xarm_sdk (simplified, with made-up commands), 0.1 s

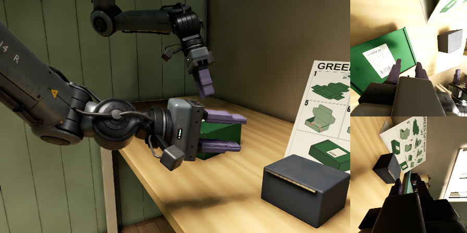R 358 -190 163, 97 20 -15, 14 3 99, 40. L 352 134 173, 27 -32 -91, 12 -93 36, 40. Base. Camera 243 -638 322, 2 96 -28, 100 -2 0
right.set_servo_cartesian([357.7, -189.6, 163.0, 98.4, -0.1, 101.9])
right.set_gripper_position(363)
left.set_servo_cartesian([351.5, 134.3, 173.2, 158.7, -12.0, 12.0])
left.set_gripper_position(362)
base.move(0.0, 0.0, 0.0)

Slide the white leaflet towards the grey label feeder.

right.set_servo_cartesian([357.5, -190.1, 162.9, 98.3, 0.0, 101.8])
left.set_servo_cartesian([351.0, 133.9, 173.1, 158.6, -12.0, 12.0])
base.move(17.7, -11.3, -6.6)
